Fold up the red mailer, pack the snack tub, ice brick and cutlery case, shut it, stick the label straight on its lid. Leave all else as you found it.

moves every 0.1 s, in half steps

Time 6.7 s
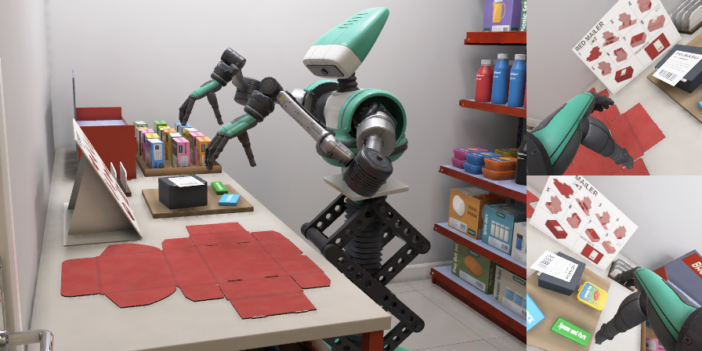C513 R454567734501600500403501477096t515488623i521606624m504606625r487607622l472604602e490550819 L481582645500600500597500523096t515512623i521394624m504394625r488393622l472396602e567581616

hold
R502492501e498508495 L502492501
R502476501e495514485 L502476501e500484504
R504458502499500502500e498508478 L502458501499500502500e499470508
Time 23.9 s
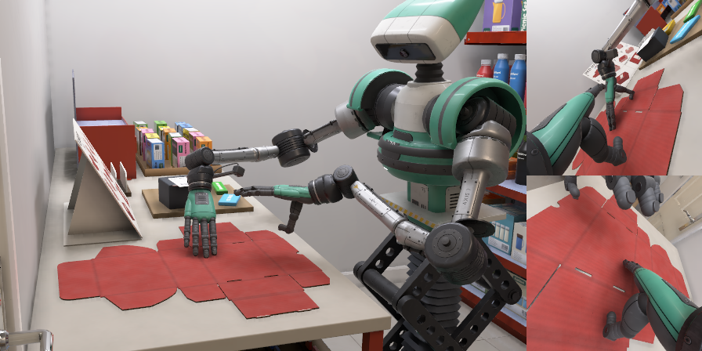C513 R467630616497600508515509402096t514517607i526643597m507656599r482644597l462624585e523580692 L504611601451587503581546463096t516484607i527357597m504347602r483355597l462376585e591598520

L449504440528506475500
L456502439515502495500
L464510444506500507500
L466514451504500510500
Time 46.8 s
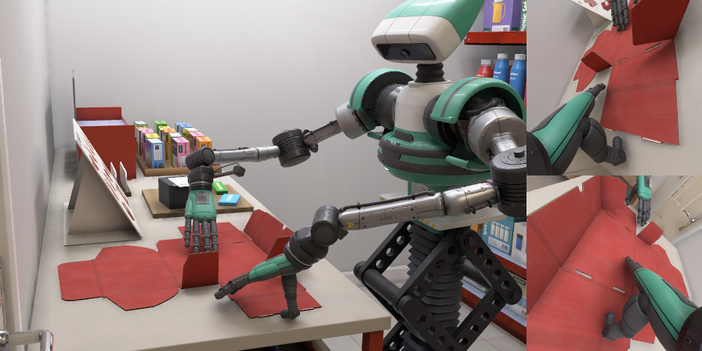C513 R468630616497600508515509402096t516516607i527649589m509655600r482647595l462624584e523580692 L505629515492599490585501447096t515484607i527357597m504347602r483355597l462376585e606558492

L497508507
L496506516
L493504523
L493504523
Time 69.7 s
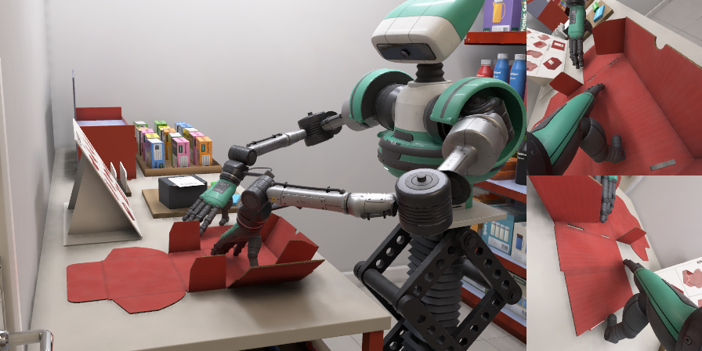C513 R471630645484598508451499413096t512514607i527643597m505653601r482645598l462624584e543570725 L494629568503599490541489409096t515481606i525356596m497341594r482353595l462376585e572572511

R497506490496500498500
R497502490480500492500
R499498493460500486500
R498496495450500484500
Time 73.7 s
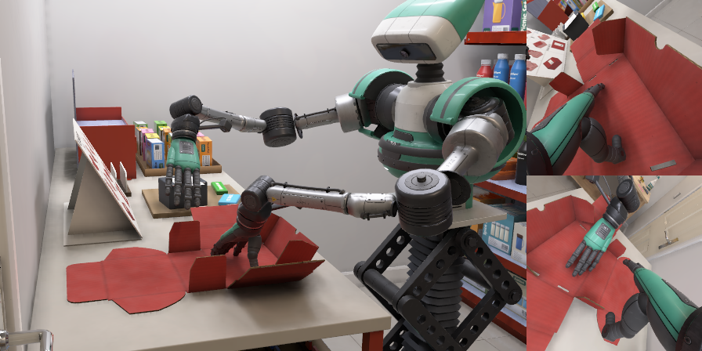C513 R456596598482598506524511403096t516515607i527643597m505653601r482645598l462624584e512563676 L494629568503599490541489409096t515482606i526355596m497341594r483353595l462376585e572572511

hold
R494506498
hold
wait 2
R494506498
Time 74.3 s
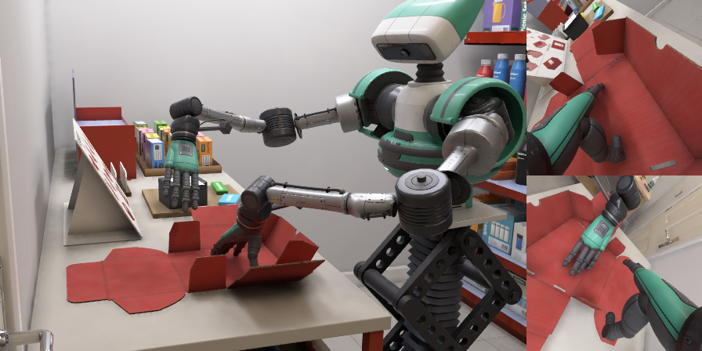C513 R455596597481598506523511403096t516515607i527643597m505653601r482645598l462624584e512562675 L494629568503599490541489409096t515482606i526355596m497341594r483353595l462376585e572572511

R494506500
hold
hold
hold
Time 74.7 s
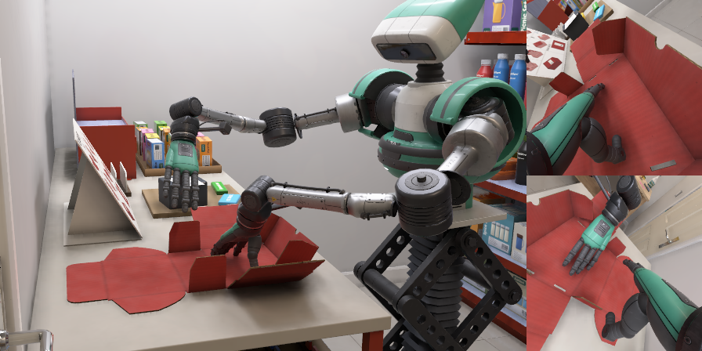C513 R455596598481598506523511403096t516515607i527643597m505653601r482645598l462624584e512562675 L494629568503599490541489409096t515482606i526355596m497341594r483353595l462376585e572572511

R492510499t500505500i490467524m499450525r503451523l507460520
R489518500i488443523m500405508r506407506l515424506
R488524502i491449513m502403463r507407461l516424467
R488524502i498471494m502446449r505450446l510460455
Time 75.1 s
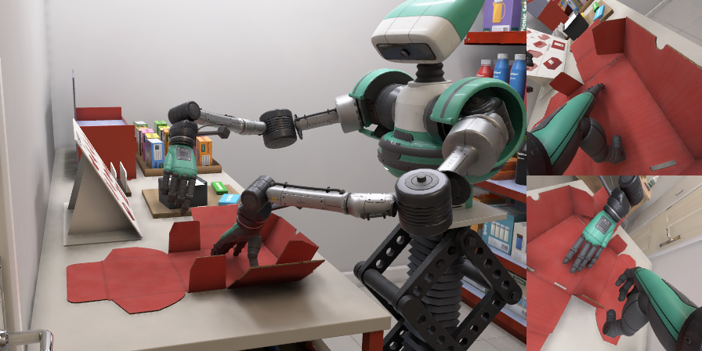C513 R454599598481598506523511403032t516520607i515587619m505548591r489543585l479541574e512563674 L494629568503599490541489409096t515482606i526355596m497341594r483353595l462376585e572572511

R488524502t501501499i501485487l502492472
R489524500t501501499i502488490
R489520500t501503499i500498500
R489518500500498500500t501513497i501491497m500499498r500500498l500500498
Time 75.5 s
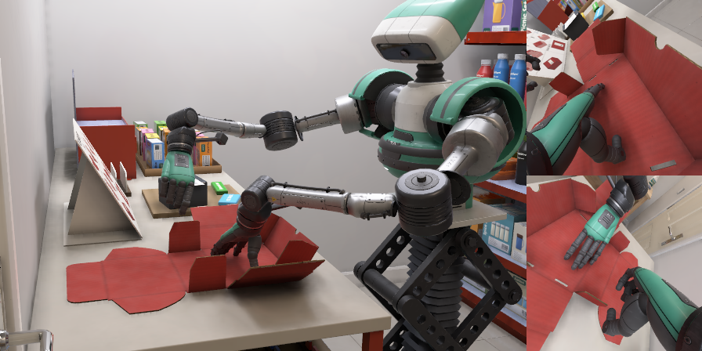C513 R453603599481598506523511403022t517523606i516576610m506544574r490540566l479539559e513565674 L494629568503599490541489409096t515482606i526355596m497341594r483353595l462376585e572572511

R489516500t500501500i501495498m500499500r501500500l501500500
R492516499t500508498i502486493m500500498r500500498l500500499
R492518499t499493501i499502500m500500501r500500501l500500501
R491526501t500494501
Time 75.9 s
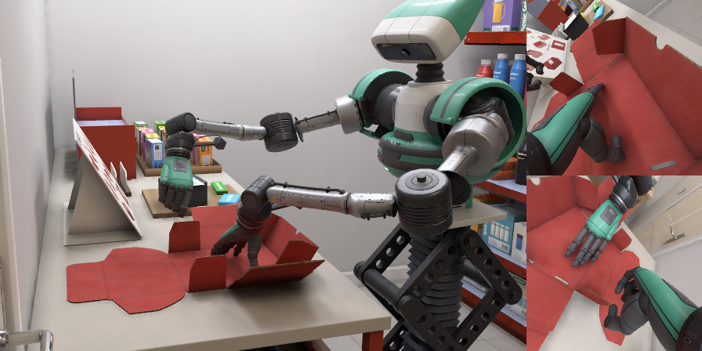C513 R452606599480598506524511404014t517526605i517568606m506543573r490540565l479539559e513566673 L494629568503599490541489409096t515482606i526355596m497341594r483353595l462376585e572572511

R488534502i499507502
R488540502e502506496
R489540500e502504496
R489536500
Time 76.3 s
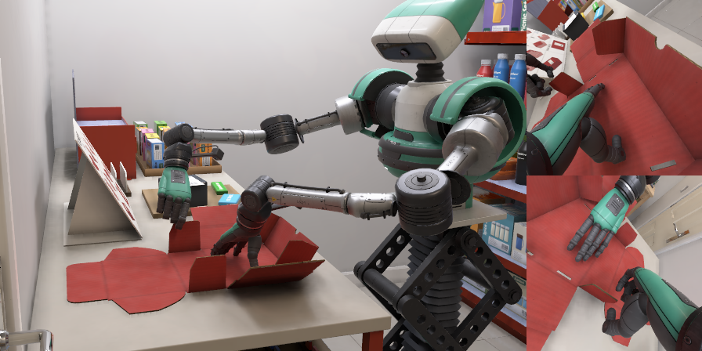C513 R450613600480598506524511404021t517522606i517572607m506543574r490540566l479539560e513567672 L494629568503599490541489409096t515482606i526355596m497341594r483353595l462376585e572572511

R489530500
R490524498
R493514497
hold
